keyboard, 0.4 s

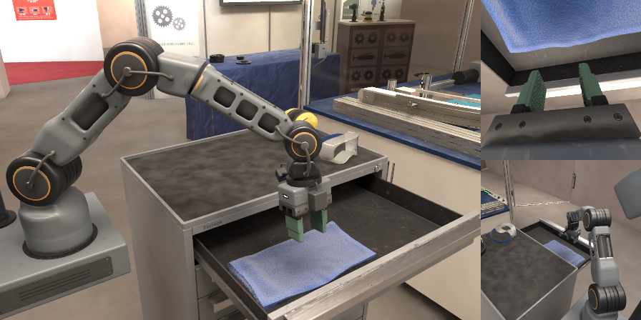R 129 463 709, 9 99 -13, 85 0 53, 50. Camera 1452, -1 40 92, 100 2 0

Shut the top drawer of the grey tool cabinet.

> d20 r8 s11 l5
